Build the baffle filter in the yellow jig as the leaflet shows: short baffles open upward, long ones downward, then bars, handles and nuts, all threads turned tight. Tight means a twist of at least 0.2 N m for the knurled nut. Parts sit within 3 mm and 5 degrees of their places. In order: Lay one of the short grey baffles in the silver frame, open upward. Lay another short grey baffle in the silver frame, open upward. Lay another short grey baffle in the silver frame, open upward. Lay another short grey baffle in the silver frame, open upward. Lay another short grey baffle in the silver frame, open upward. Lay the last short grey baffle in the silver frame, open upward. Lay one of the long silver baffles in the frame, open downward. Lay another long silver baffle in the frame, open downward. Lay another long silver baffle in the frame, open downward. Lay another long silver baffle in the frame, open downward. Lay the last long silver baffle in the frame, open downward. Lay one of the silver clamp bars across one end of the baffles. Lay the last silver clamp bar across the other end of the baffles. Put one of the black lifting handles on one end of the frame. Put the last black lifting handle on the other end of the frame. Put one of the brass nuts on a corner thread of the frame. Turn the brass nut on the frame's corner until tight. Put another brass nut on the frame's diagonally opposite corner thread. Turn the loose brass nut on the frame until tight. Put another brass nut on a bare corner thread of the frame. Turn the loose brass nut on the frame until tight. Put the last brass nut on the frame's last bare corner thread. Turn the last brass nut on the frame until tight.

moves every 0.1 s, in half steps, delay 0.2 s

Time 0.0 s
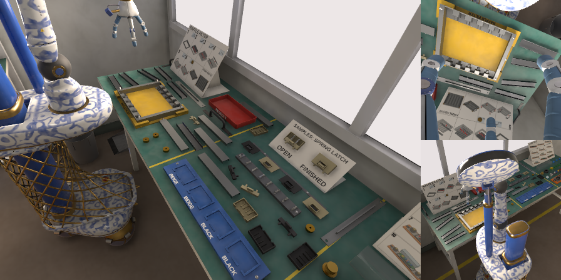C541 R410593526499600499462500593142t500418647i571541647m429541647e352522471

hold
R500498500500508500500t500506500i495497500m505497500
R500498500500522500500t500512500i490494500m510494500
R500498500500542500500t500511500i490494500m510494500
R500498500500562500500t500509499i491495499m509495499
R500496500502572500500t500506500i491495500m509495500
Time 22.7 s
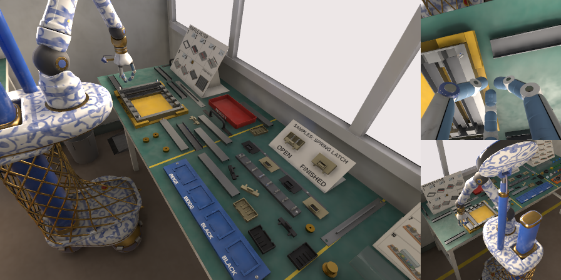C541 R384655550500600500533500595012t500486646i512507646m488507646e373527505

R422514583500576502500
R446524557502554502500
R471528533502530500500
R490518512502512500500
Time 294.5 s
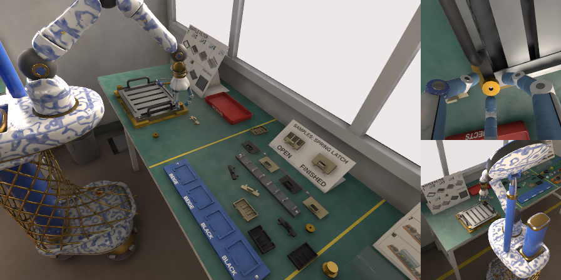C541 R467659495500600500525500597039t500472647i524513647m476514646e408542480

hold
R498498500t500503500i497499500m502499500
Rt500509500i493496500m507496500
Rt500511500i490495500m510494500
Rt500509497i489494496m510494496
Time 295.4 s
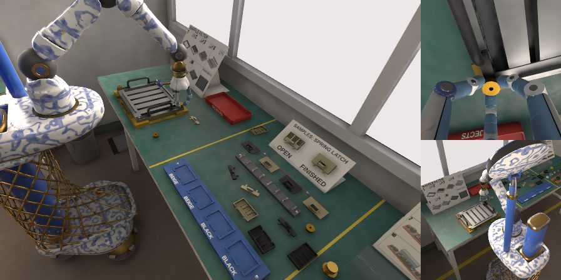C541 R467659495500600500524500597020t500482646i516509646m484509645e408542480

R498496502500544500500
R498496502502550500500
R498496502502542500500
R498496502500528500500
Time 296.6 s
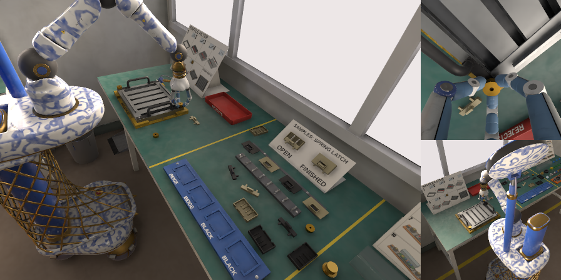C541 R467659495500600500569500572018t500483645i516506645m486511645e406543484

R500496502500528498500t500528481i461489469m529473470
R500496502502514498500m529471470
Ri460491469m528471470
R502496500t501528482m528470470
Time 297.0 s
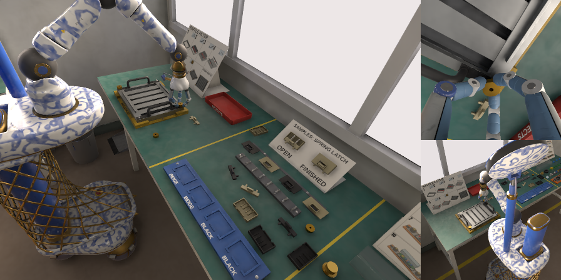C541 R466659495500600499586500551018t500484645i517503645m488513645e405544487

hold
R502496500500504500500t501528482i460492470m528469470
R502496500500516500500t501528482i459493469m528469469e496504511
R502496500500530500500
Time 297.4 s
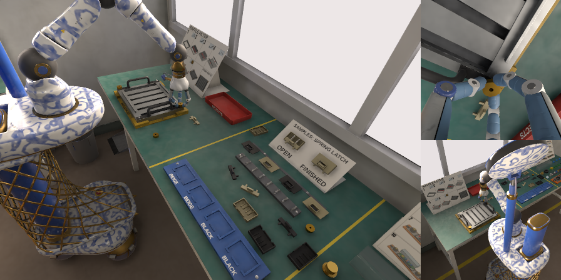C541 R466659495500600500587500549018t500484645i517503645m488513645e405544486

R502496500500542500500t501528482i459494470m528468469
R502496500502548500500
R502496500502540500500t501528482m527467469
R502496500500528500500t501528482i459495470
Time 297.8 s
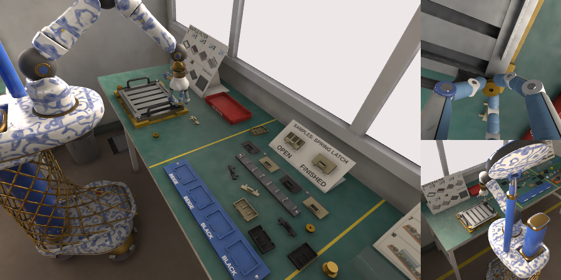C541 R466659495500600500595500532018t500484645i516504645m487512645e404545489

R502496500500516500500
hold
Rt501528482i459496470m527466468
Rt501528482
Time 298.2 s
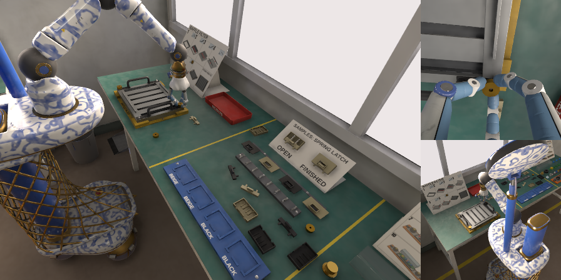C541 R467659496500600500599500512018t500484645i516504645m486512645e403546490

Rt501528482i458497470m527465468
R502496498500510500500t501528482
R502496498500520500500t501528482m528466467
R502496498500528500500t501528482
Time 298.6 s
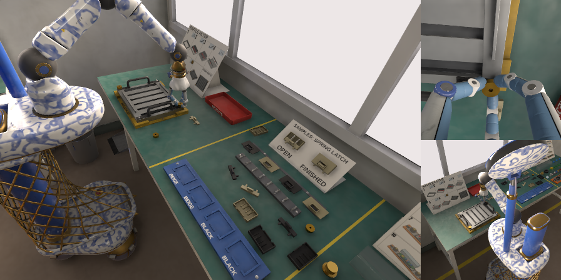C541 R467659496500600500599500512018t500484645i515505645m485511645e403546490

R500496498502532500500t501528482
R499496496502526500500t501527482i460496470
R499496496500520500500t501527482
Rt501527482
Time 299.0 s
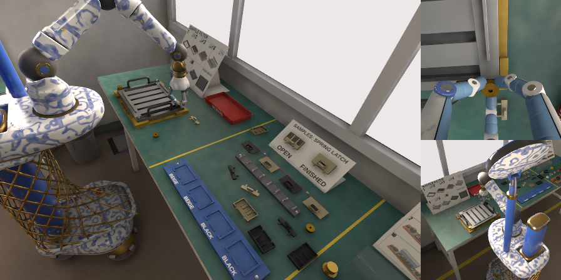C541 R467659496500600500600500495018t500484645i514506645m483510645e403546492

Rt501527482
Rt501527483i460497471m530466466
Rt501527483
Rt501521488i466495478m527472474
Rt500507497i488499495m510491495
Rt500499500i500501500m500500501
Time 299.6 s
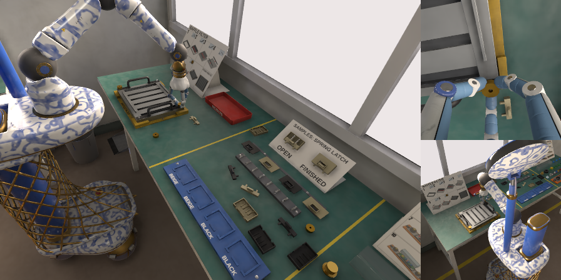C541 R467659496500600500599500488018t500484645i514506645m483510645e402547492

Rt500499500i500501500m499500500
Rt500499499i500502499m498499499
Rt500499499i500502499m498499499
Rm498500500
Ri498501499
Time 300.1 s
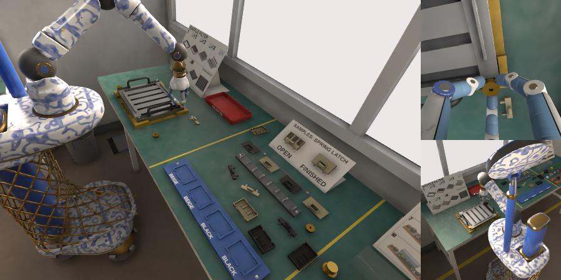C541 R467659495500600500599500487024t500481645i518507645m482512646e402546492

R500498500m499500500
R500488500m501499500
R500474500i497501499
R500462498m501500500
R501460494500498500500t500499501i501501500m499500500
